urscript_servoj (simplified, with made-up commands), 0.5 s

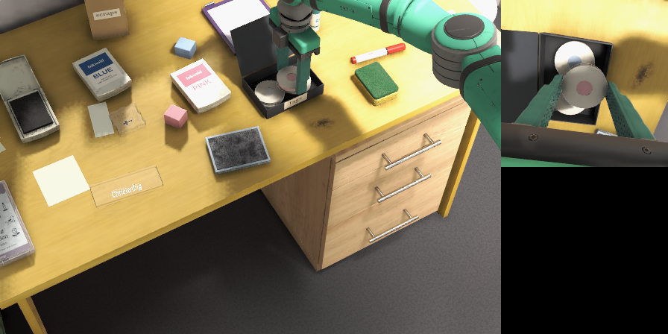R joints -7 81 -99 43 -89 77 -69, 744 359 62, -1 0 -100, -87 -50 1, 66. Camera -488 456 1462, 58 0 -82, -1 -100 -1
servoj([-0.1217, 1.4061, -1.7313, 0.7572, -1.5586, 1.3468, -1.1995])
rq_move(123)

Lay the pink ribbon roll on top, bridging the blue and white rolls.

servoj([-0.2170, 1.3931, -1.7177, 0.5876, -1.5490, 1.3397, -1.2749])
rq_move(130)
